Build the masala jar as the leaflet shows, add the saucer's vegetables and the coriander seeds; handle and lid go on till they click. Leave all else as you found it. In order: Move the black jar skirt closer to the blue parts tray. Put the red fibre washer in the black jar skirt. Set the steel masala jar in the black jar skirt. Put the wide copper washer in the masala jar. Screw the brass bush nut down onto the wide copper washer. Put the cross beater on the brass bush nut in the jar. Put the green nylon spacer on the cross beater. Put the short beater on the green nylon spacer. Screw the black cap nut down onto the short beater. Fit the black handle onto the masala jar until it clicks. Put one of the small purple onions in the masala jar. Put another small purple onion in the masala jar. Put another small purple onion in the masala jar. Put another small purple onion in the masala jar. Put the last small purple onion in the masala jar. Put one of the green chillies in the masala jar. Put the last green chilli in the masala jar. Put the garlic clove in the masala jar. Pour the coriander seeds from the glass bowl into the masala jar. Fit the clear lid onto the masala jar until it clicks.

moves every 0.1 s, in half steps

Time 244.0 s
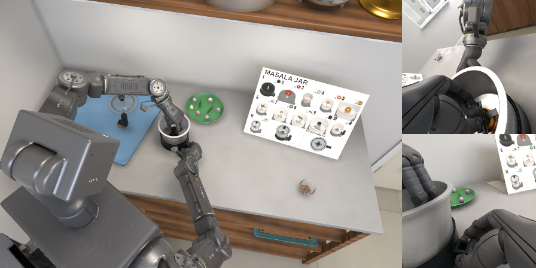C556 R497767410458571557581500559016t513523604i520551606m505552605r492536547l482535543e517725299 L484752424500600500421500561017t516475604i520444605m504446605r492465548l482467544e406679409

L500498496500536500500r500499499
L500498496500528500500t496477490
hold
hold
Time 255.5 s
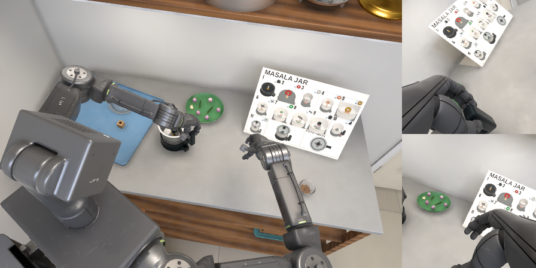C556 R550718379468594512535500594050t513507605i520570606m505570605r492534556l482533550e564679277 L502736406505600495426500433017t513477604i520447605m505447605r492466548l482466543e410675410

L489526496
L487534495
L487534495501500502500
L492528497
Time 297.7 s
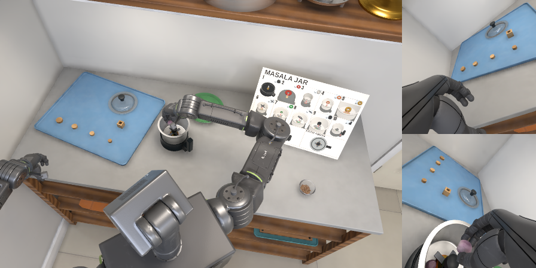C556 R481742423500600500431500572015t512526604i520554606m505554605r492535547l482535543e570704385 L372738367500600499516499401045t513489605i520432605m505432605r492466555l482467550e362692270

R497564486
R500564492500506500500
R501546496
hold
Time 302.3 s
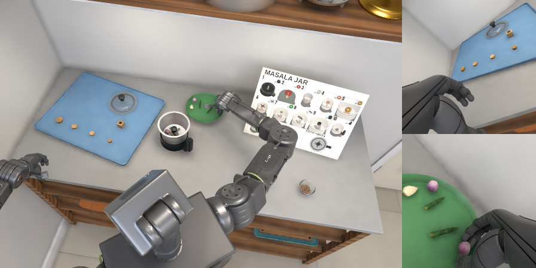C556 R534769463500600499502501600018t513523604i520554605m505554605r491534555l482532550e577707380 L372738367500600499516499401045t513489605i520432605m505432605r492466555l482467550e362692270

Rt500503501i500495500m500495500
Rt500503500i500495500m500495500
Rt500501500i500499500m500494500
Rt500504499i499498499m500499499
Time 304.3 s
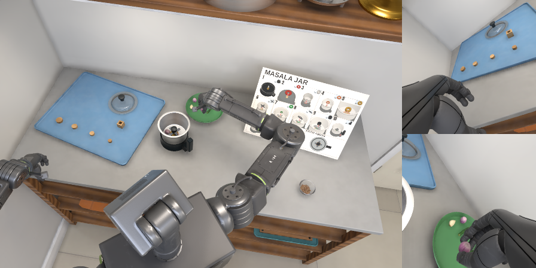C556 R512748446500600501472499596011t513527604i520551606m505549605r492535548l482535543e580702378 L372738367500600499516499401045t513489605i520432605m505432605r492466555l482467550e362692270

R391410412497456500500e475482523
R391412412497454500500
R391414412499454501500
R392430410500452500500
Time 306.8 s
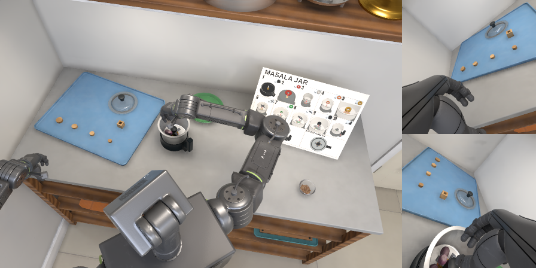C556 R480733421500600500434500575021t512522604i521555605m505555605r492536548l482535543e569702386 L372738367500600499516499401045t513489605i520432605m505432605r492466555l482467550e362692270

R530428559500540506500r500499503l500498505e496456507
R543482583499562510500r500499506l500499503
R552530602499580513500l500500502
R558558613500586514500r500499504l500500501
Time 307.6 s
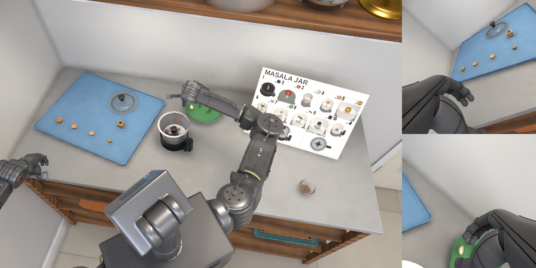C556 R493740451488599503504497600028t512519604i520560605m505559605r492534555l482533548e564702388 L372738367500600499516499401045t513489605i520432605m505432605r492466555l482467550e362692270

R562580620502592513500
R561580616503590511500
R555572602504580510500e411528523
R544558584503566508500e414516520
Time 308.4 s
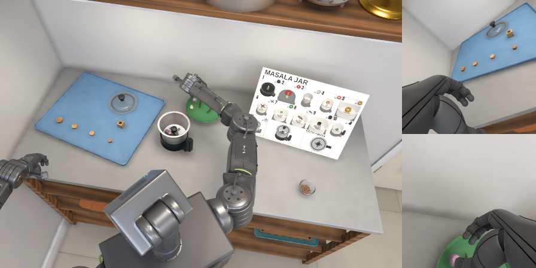C556 R506757477484598513565501576028t512519604i520560605m505559605r492534555l482533550e546708394 L372738367500600499516499401045t513489605i520432605m505432605r492466555l482467550e362692270

hold
R501500499
R501502499t501502500i500499500
R500518494t500501500
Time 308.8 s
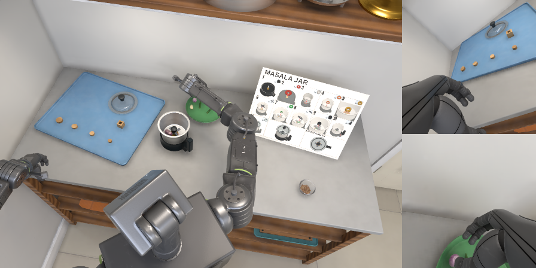C556 R506757477484598513566500576028t512519604i520559605m505559605r492534555l482533550e545709394 L372738367500600499516499401045t513489605i520432605m505432605r492466555l482467550e362692270

R500536492
R500548492
R500548494i500501500
R500544497
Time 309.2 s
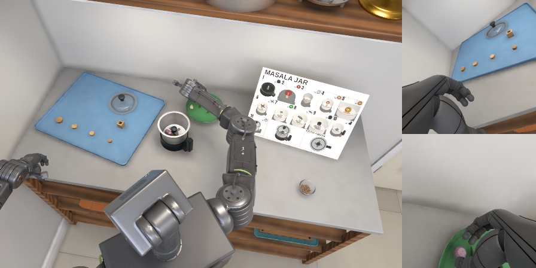C556 R506765477484598513566500575027t512520604i520559605m505559605r492534555l482533550e545711393 L372738367500600499516499401045t513489605i520432605m505432605r492466555l482467550e362692270

R500534497
R500522497
hold
hold
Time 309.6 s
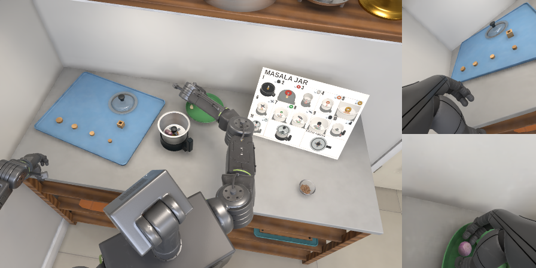C556 R506768477484598513566500576027t512520604i520560605m505559605r492534555l482533550e544713393 L372738367500600499516499401045t513489605i520432605m505432605r492466555l482467550e362692270

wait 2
R501500499t500505500i500495500m501496500
hold
Ri500495500m500496500
Rt500504500i500495500m500496500
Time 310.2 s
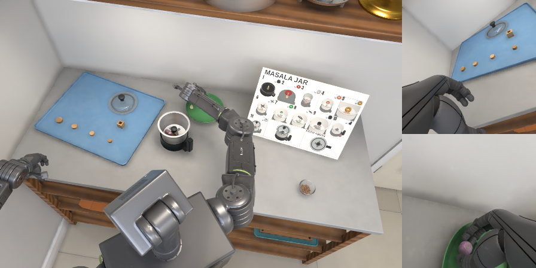C556 R506769477484598513566500576019t512524604i520555605m506556605r492534555l482533550e544714393 L372738367500600499516499401045t513489605i520432605m505432605r492466555l482467550e362692270

Rt500504500i500495500m500496500
Rt500504500i500495500m500496500
Rt500499500i500499500m500495500
Rt501504499i500498499m500499500
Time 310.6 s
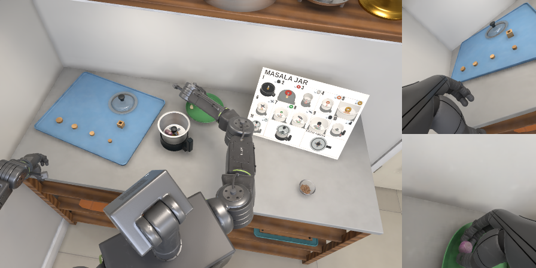C556 R506769477484598513566500576014t512525605i520552606m505553605r492534555l482533550e544714393 L372738367500600499516499401045t513489605i520432605m505432605r492466555l482467550e362692270

Rt501510497i499496498m500498498r500500498l500500499
Rt501515496i499494498m500497498l500500498
Rt501513496r500500497
Rm499495498l501500498
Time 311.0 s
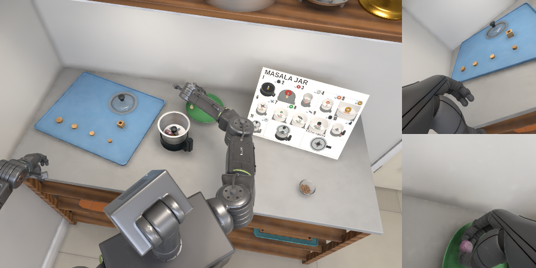C556 R506769477484598513566500576013t513527604i520552605m506553605r492534553l482533548e544714393 L372738367500600499516499401045t513489605i520432605m505432605r492466555l482467550e362692270

R501494496r500500498l501500498
R498476490500496500500i499493498r500500498
R492454479501486499500r500500498l500500498
R478432451500466497500
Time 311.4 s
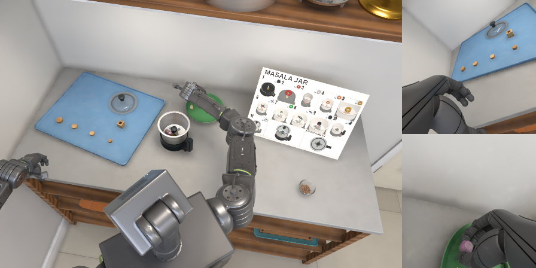C556 R505766476484598513564500577012t513527604i520551605m505552605r492534551l483533546e546713393 L372738368500600499516499401045t513489605i520432605m505432605r492466555l482467550e362692270

R464418419500446494500r500500498l500500498
R454408395498430493500
R449404382500422492500
R446400377497416492500r499501498l500501499e573456479
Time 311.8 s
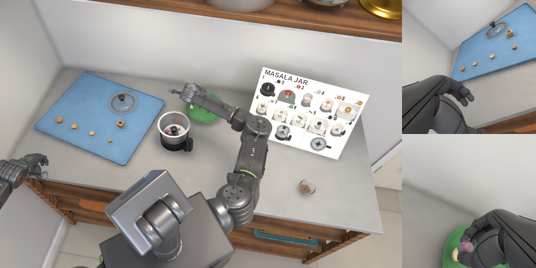C556 R499753462484598509536498593011t513528604i520551605m505552605r492534549l483533544e559708390 L372738367500600499516499401045t513489605i520432605m505432605r492466555l482467550e362692270

R445400375497416492500e560456480
R444400374497414492500e545456485
R444400374497414492500
R444402377498414493500
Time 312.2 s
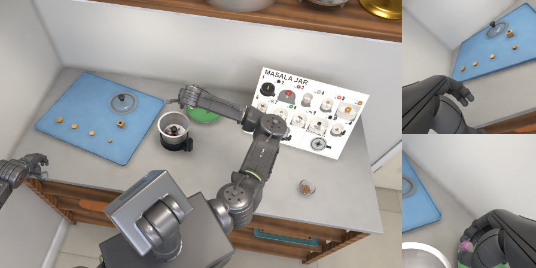C556 R491739445486599502497497600011t513528604i520551605m505552605r491535548l482534543e568701387 L372738367500600499516499401045t513489605i520432605m505432605r492466555l482467550e362692270

R445410378498416493500e515460495
R448436389498420493500r500501499l500501499e507466498
R457470403498428493500e503476500
R469522429497448494500e504498498
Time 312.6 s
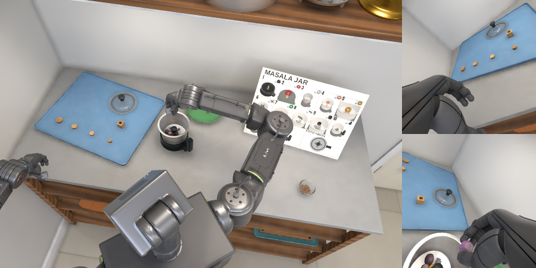C556 R483726426491600497454498589011t513528604i520551605m505552605r491535547l482535543e570696386 L372738367500600499516499401045t513489605i520432605m505432605r492466555l482467550e362692270

R481566454
R490596476
R495610487
R500610494
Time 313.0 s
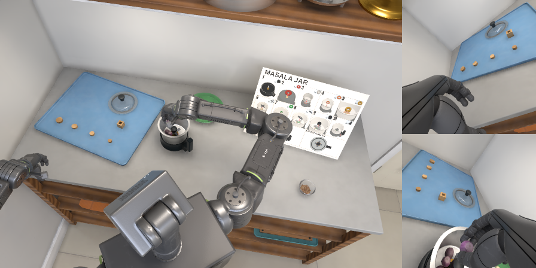C556 R479738419494600495439500579011t513528604i520551605m505552605r491536547l482535543e570699386 L372738367500600499516499401045t513489605i520432605m505432605r492466555l482467550e362692270

R501600496
R501570496
R501538496
hold
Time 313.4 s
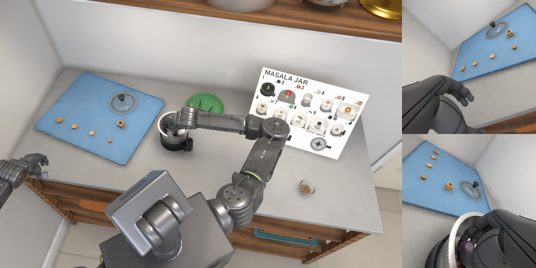C556 R479751419494600494439501579011t513528604i520551605m505552605r491536547l482535543e570704385 L372738367500600499516499401045t513489605i520432605m505432605r492466555l482467550e362692270

hold
hold
hold
Rt500507498i499495498m500496499
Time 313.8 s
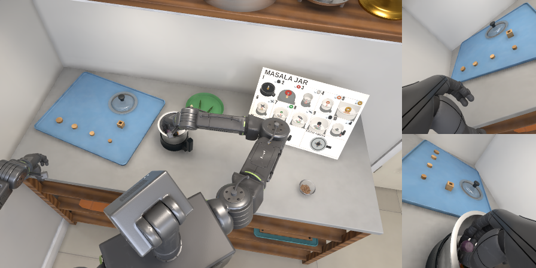C556 R479752419494600495439500579011t513528604i520551605m505552605r491536547l482535543e570704385 L372738367500600499516499401045t513489605i520432605m505432605r492466555l482467550e362692270

R501494499t500502500i500499500m500499500
R501476499t500499500i500501500m500501500
R501454499t500499500i500502500m500502500
R501420499t500498500i500502500m500502500
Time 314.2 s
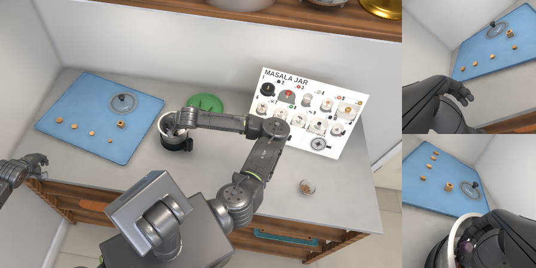C556 R479750419494600495439500579014t512526604i521552606m505553605r491536547l482535543e570703385 L372738367500600499516499401045t513489605i520432605m505432605r492466555l482467550e362692270

R501392501t500498500i500503500m500503500
R507372513501498499500t500495500i500506500m500505500r500500501l500500501
R516374529503492497500t500495500r500499503l500499503
R531426560508480494500l501497504
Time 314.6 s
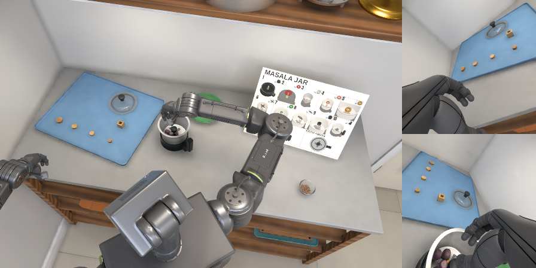C556 R480731421494600495438500579023t512522604i521557605m505558605r491535548l482535543e570698386 L372738367500600499516499401045t513489605i520432605m505432605r492466555l482467550e362692270

R543490588513468493500m501501500r500499506l500499503
R553546609515462490500t501499500i499501500r500499504
R559574618515460490500r500500503l500500501
R561586619517460488500r500500502l500500502
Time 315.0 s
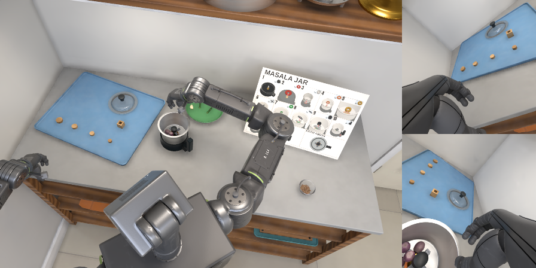C556 R487733436499600501425499566026t513520604i520559605m506559605r492534553l482534547e571698385 L372738367500600499516499401045t513489605i520432605m505432605r492466555l482467550e362692270

R561590619517460488500t500499500
R561592619520460488500r500500502
R559594618518462490500l501500501
R553590604515466490500e441530524
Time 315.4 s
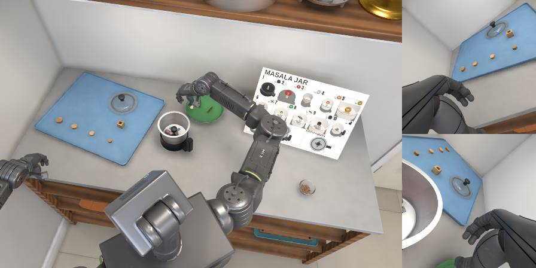C556 R495745453504600508413499550027t513520604i520559605m506559605r492534555l481534548e566703387 L372738367500600499516499401045t513489605i520432605m505432605r492466555l482467550e362692270

R543582583514472491500
R528558552l500500501
R516532527
hold
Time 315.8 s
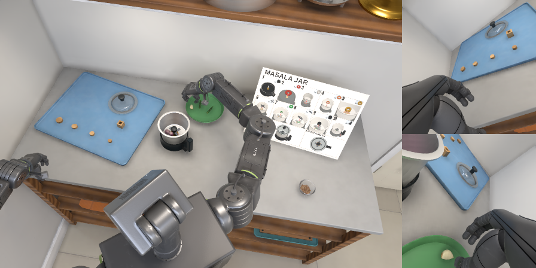C556 R502757467506599515407500536027t513519604i520559605m506559605r492534556l482533549e559707390 L372738368500600499516499401045t513489605i520432605m505432605r492466555l482467550e362692270

Rl500499501
hold
R500500497
R500502497
R501518499500502500500
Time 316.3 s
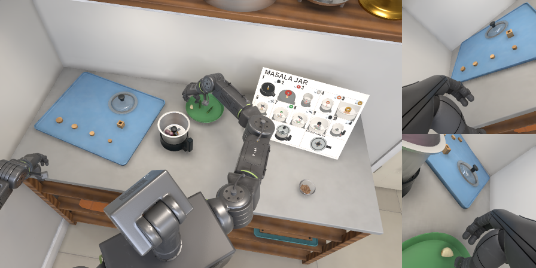C556 R502758467506599516407500536027t513519604i520559605m506559605r492534556l482532550e559707390 L372738367500600499516499401045t513489605i520432605m505432605r492466555l482467550e362692270

R501536501500504500500
R501544501500506500500
R503540500
R506528497
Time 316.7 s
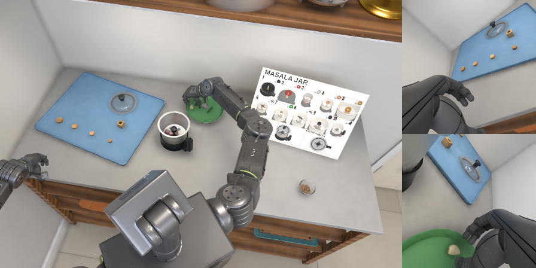C556 R502764468507599515408500538027t513519604i520559605m506559605r492534556l482532550e558710390 L372738368500600499516499401045t513489605i520432605m505432605r492466555l482467550e362692270

R507518496
R508512494
R511510494
R511510494
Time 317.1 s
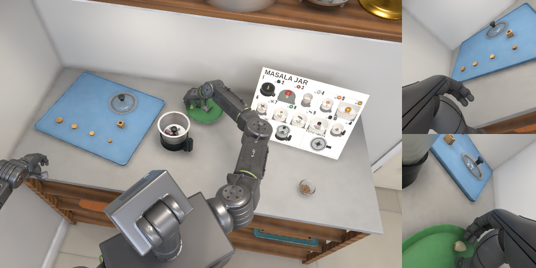C556 R504767467507599516408500539027t513519604i520559605m506559605r492534556l482532550e558711389 L372738367500600499516499401045t513489605i520432605m505432605r492466555l482467550e362692270

R511510494
R513508493
R514508491
R518504490
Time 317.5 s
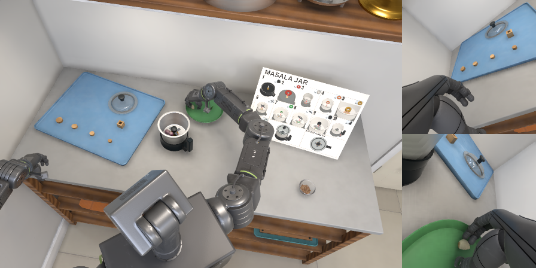C556 R505769466507599516408500539027t513519604i520559605m506559605r492534556l482532550e560712389 L372738367500600499516499401045t513489605i520432605m505432605r492466555l482467550e362692270

R522502488
R521498490
R513494493
R506480497i501499500
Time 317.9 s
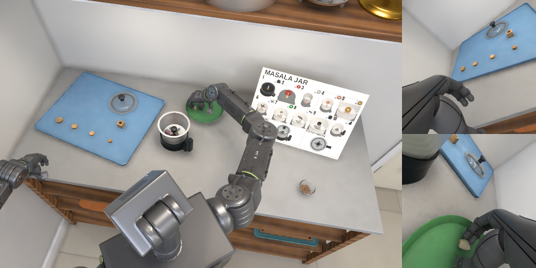C556 R508769465507599516408500539028t513519604i520560605m506559605r492534556l482532550e563711387 L372738367500600499516499401045t513489605i520432605m505432605r492466555l482467550e362692270

R499462499
R499438499
R500426497
R503440497
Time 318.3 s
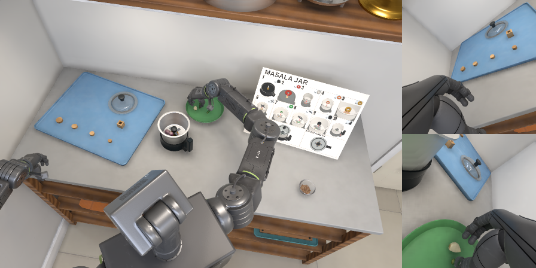C556 R508761465507599516408500539027t513519604i520559605m506559605r492534556l482532550e564708387 L372738368500600499516499401045t513489605i520432605m505432605r492466555l482467550e362692270

R503462497i499500500
hold
hold
hold
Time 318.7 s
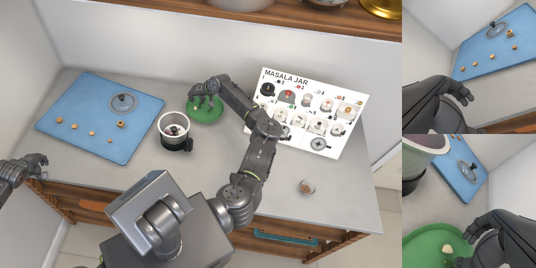C556 R508757465507599516408500539027t513519604i520559605m506559605r492534556l482532550e565707387 L372738367500600499516499401045t513489605i520432605m505432605r492466555l482467550e362692270

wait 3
Rt500497501i500504501m499497499
Rt500488502i498514502m499486489
Rt500478501i496524500m499479474
Rt500475498i496525497m500481466
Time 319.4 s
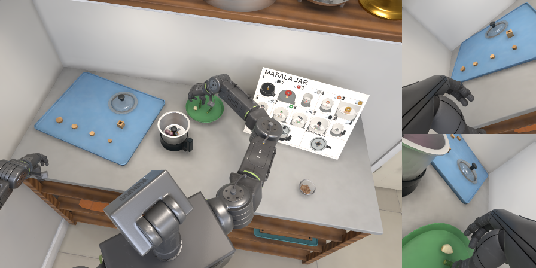C556 R508757465507599516408500539038t513509606i518573607m504545594r492534556l482532550e565707387 L372738367500600499516499401045t513489605i520432605m505432605r492466555l482467550e362692270

Rt500481497i495516496m501491472
Rm501498483
Rm500500492
Ri499501500m500500496
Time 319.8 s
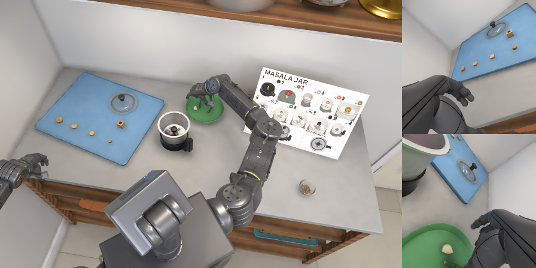C556 R508757465507599516408500539060t513490603i513588604m505537565r492534556l482532550e565707387 L372738367500600499516499401045t513489605i520432605m505432605r492466555l482467550e362692270

hold
hold
hold
R507498507507498498500t500504501i500491499
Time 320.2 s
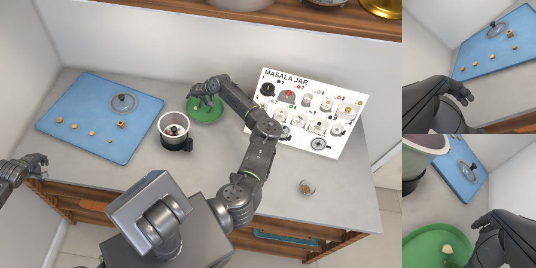C556 R508757465507599516408500539060t513490603i513589604m505536563r492534556l482532550e565707387 L372738367500600499516499401045t513489605i520432605m505432605r492466555l482467550e362692270

R517500517513496495500t500508500i500484492
R529518530520496491500t500511496i500484489
R535534536522494491500t500513489i500488488
R528534529518496493500t500512487i501490494
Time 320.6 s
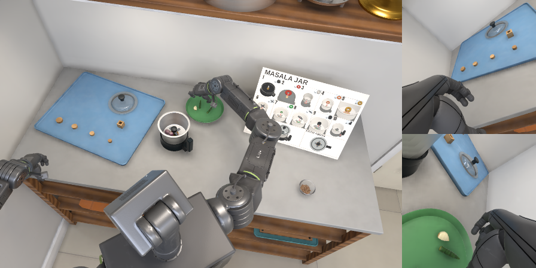C556 R512760470510596525407500536036t513504598i513569593m505536563r492534556l482532550e564708387 L372738367500600499516499401045t513489605i520432605m505432605r492466555l482467550e362692270

R517522517t500511490i500497497
Rt501510495i501496500
Rt500501500i500498499
Rt500502499i501493499m500500498r500500499l501501498
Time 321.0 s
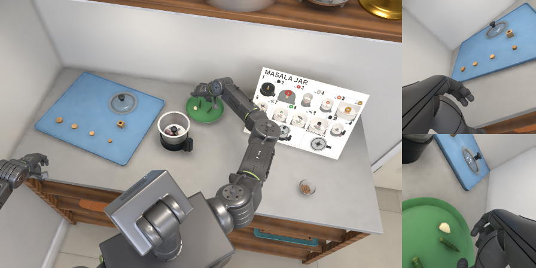C556 R514762472511595529407500536025t513513591i514564591m505536563r492534556l482532550e564709387 L372738367500600499516499401045t513489605i520432605m505432605r492466555l482467550e362692270

Rt500503499i500498500m500500499r500499500l501500500
R500502497t500503499i500498500r500500499l500500499
R497518500t500503500i500497501m500500501r500500501l500500501
R493536502t501503500i501495500
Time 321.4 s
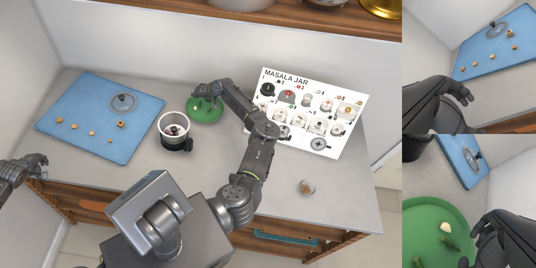C556 R514763472511595529407500536019t513516591i514560591m505536562r492534555l482533550e564710387 L372738367500600499516499401045t513489605i520432605m505432605r492466555l482467550e362692270

R493548502t501503500e476514508
R493552502t501504500i501495500e475516506
R497544500503498500500t500504500i500495500e482518502
R499534499t500504500e484516502
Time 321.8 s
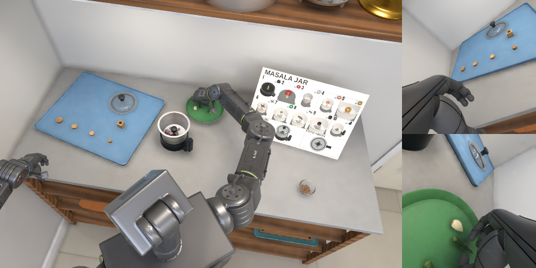C556 R513771473511595529406500535012t514520591i515554591m505536562r492534556l482533550e561712388 L372738368500600499516499401045t513489605i520432605m505432605r492466555l482467550e362692270

Rt500504500i500495500e490512502
R500508497500500500500i501495500
Rt500504500
Ri500496501
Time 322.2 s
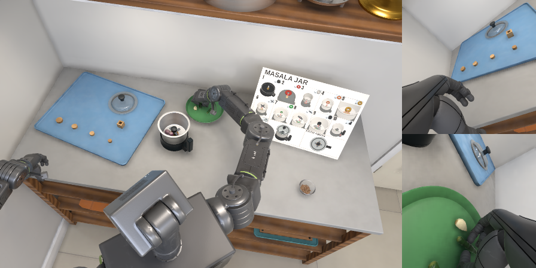C556 R513772473511595529406500535005t514525590i516549591m505536562r492534556l482533550e560713388 L372738367500600499516499401045t513489605i520432605m505432605r492466555l482467550e362692270

Rt500504500i500496501
Rt501504500i500496501
Ri501496500
Rt501500500i500499500
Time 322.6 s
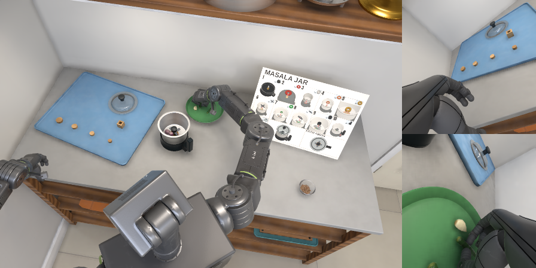C556 R512772473511595529406500535001t514527591i516546591m505536562r492534556l482533550e560713388 L372738367500600499516499401045t513489605i520432605m505432605r492466555l482467550e362692270

Rt500502499i500498499m500500499r500500498l500500499
Rt500502498m500500497l500500498
Rt500504499i500497499r500500497
Rm500500497l501500498
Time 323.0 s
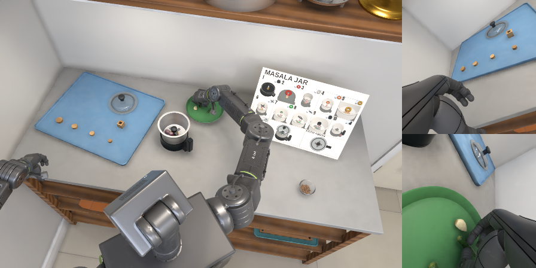C556 R512772473511595529406500535000t514528590i516545591m505537560r492534554l482533548e560713388 L372738367500600499516499401045t513489605i520432605m505432605r492466555l482467550e362692270

R503502497m500500497r500500498l501500498
hold
Rm500500498r500500498l500500498
hold
R503500497
